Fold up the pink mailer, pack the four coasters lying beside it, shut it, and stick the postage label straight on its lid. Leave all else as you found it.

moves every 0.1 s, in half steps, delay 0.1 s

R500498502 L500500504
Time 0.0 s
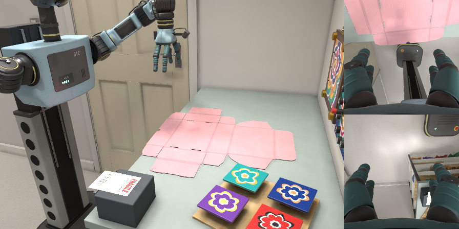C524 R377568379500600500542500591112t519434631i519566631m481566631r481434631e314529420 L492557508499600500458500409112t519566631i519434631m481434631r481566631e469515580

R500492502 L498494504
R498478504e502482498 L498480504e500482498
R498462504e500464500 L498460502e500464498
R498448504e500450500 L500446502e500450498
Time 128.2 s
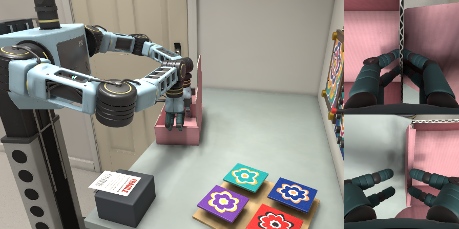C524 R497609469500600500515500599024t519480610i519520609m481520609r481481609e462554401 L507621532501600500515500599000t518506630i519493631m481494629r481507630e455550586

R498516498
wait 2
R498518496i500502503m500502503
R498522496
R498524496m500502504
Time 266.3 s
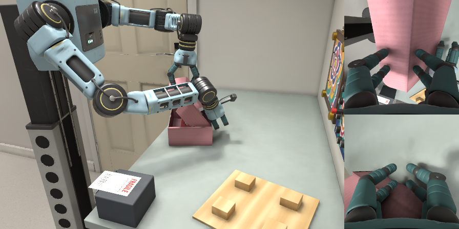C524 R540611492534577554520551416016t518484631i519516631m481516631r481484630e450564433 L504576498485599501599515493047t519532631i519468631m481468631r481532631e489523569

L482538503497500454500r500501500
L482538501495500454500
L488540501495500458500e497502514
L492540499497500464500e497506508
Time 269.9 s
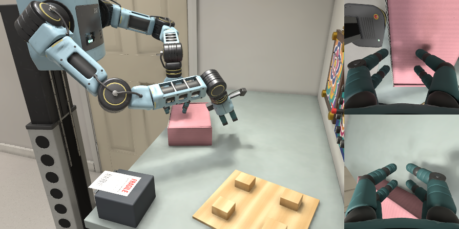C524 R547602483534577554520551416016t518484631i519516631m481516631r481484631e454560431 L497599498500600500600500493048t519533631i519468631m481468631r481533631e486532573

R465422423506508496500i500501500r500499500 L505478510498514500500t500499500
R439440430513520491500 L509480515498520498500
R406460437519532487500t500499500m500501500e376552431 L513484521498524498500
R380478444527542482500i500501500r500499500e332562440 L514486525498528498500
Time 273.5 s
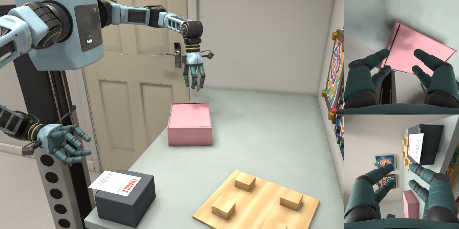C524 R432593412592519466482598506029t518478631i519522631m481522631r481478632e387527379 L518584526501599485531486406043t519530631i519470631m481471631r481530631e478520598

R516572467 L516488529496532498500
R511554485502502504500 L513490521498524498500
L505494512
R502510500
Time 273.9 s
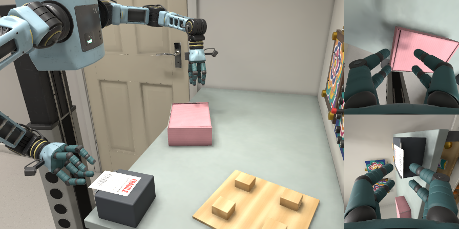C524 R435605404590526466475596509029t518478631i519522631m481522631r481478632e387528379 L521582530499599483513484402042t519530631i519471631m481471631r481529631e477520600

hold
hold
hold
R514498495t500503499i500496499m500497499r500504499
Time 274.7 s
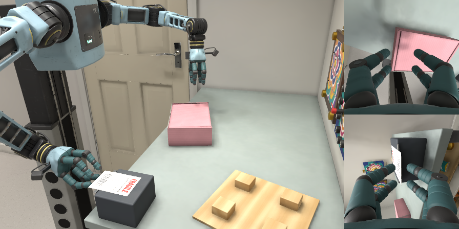C524 R440606402590527465474596510021t518481630i519517630m481518630r481483630e389528379 L522582531499599483511484402042t519530631i519471631m481471631r481529631e477520600

R525498490t500504501m500497501
R514498495t500501500i500499500m500499500r500502500
Rt500506498i500491497m500491497r500509497
Rt500503499i500498499m500497499r500503499
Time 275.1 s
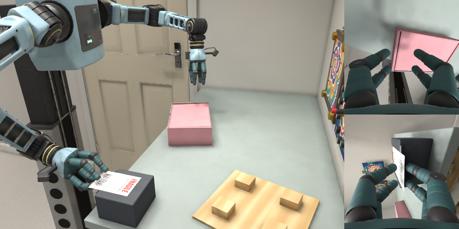C524 R445606400590527466474596510015t518484631i519515630m481516631r481486631e390527378 L522582530499599483511484402042t519530631i519471631m481471631r481529631e477520600

Rt500505499i500494498m500493498r500506498
Rt500498501i500502501m500502501r500498501
Rt500502499i500496499m500496499r500504499
Rt500499500i500502501m500502501r500499501
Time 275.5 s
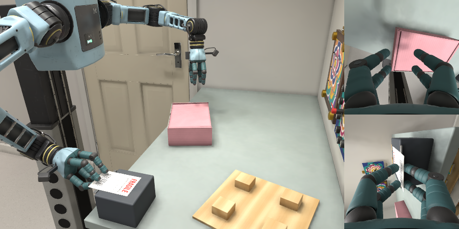C524 R445606400590527465474596510007t518487630i519511629m481511629r481490629e391527378 L522582531499599483511484402042t519530631i519471631m481471631r481529631e477520600

Rt500504499i500496499m500495499r500505499
Rt500507498i500491496m500490496r500510496
Rt500501502i500500502m500500502r500498502
Rt500498501i500502501m500501501r500499501
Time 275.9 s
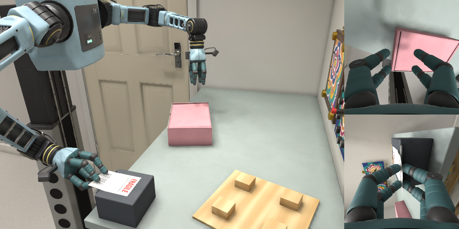C524 R445606400590527465474596510000t518492629i519507628m481507628r481493629e391527378 L522582530499599483511484402042t519530631i519471631m481471631r481529631e477520600

Rt500500499i500496498m500496498r500506497
Rt500499500i500502501m500502501r500498501
Rt500502501i500499502m500501501
Rt500501502i500505503m500504502
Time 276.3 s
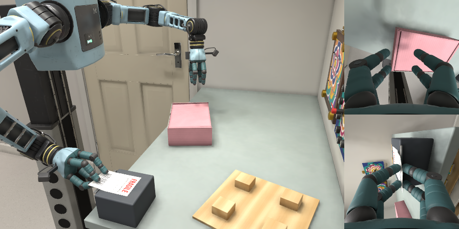C524 R445606400590527465474596510002t518490630i519508629m481508629r481492630e391527378 L522582530499599483511484402042t519530631i519471631m481471631r481529631e477520600

Rt500503501i500504501r500498501
Rt500504500
Rt500502499i500495498m500497499r500503499
Rt500504497i500489496m500491496r500509496
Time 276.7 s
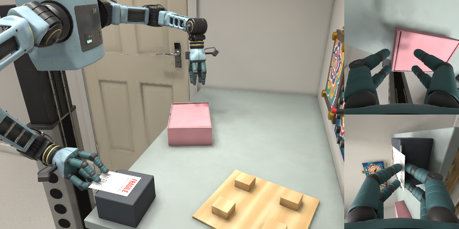C524 R445606401590527466474596510002t518494631i519512631m481511631r481490631e390527378 L522582531499599483511484402042t519530631i519471631m481471631r481529631e477520600

Rt500506496i500484494m500486494r500514494
Rt500508496i500485494m500487494r500513494
Ri500488494m500489495
hold
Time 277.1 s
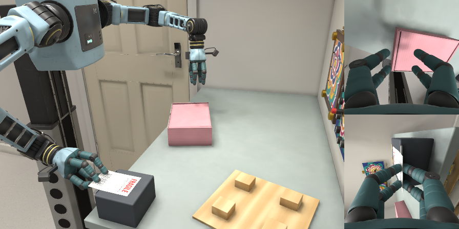C524 R445606400590527465474596510000t518494630i519506630m481506629r481494630e391527378 L522582530499599483511484402042t519530631i519471631m481471631r481529631e477520600

hold
R494488502
R492474503
R488458505
R485448507
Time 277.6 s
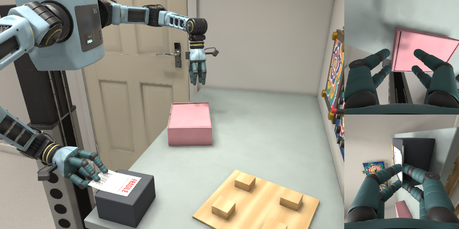C524 R445605400590527465474596510000t518494630i519506630m481506629r481494630e391526378 L522582530499599483511484402042t519530631i519471631m481471631r481529631e477520600

R490438505500500500500
R495432508
R505434516
R514444531500498500500
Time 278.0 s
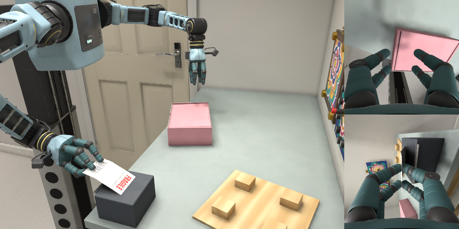C524 R443595401589528466473596510000t518494630i519506629m481506629r481494630e398519375 L522582531499599483511484402042t519530631i519471631m481471631r481529631e477520600

R527462550500496500500
R535478569500494500500
R545490579500494500500
R548494586500492500500
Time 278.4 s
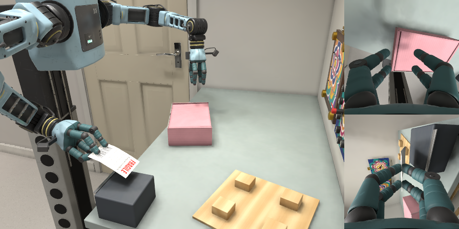C524 R447588408590529467472596510000t518494630i519506629m481506629r481494630e400517375 L522582530499599483511484402042t519530631i519471631m481471631r481529631e477520600

R550496588500490500500
R552498590500490500500
R552500590500490500500
R552500592502490500500
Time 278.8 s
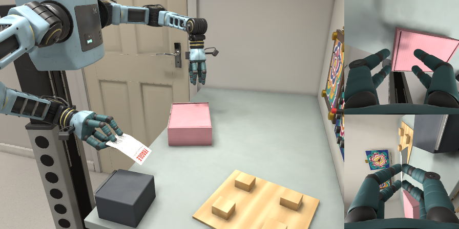C524 R455588422591529470472596508000t518494630i519506629m481506629r481494630e391528378 L522582531499599483511484402042t519530631i519471631m481471631r481529631e477520600

R552498592502490502500
R552498592502490502500
R552498592502490502500
R552500590502490502500
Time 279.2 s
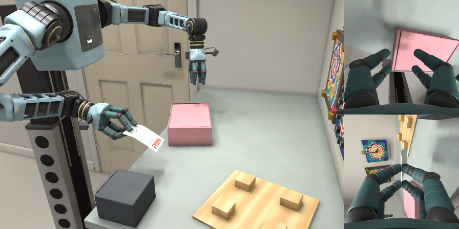C524 R464588437592530474470595508000t518494630i519506629m481506629r481494630e383544387 L522582531499599483511484402042t519530631i519471631m481471631r481529631e477520600

R552500590502490500500
R552500590500490500500
R552500592500490502500
R552498592500490502500
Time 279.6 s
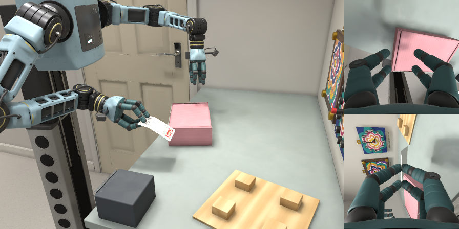C524 R473588452592531478469595507000t518494630i519506629m481506629r481494630e383559400 L522582531499599483511484402042t519530631i519471631m481471631r481529631e477520600

R552498592502490502500
R552500592502490502500
R552500592502490502500
R552500590502490502500
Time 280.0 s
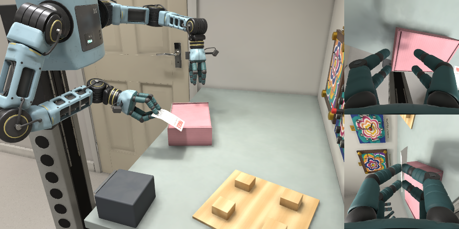C524 R482588467593532482468595505000t518494630i519506629m481506629r481494630e387570414 L522582531499599483511484402042t519530631i519471631m481471631r481529631e477520600

R552500590502490502500
R552500590502490502500
R550500590502490502500
R550498590500490502500
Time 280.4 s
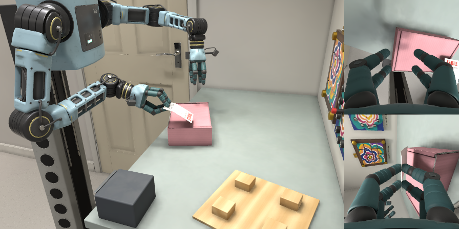C524 R491588482593533487467594504000t518494630i519506629m481506629r481494630e395577428 L522582531499599483511484402042t519530631i519471631m481471631r481529631e477520600

R550500590500490502500
R548498584
R534500560502494500500
hold
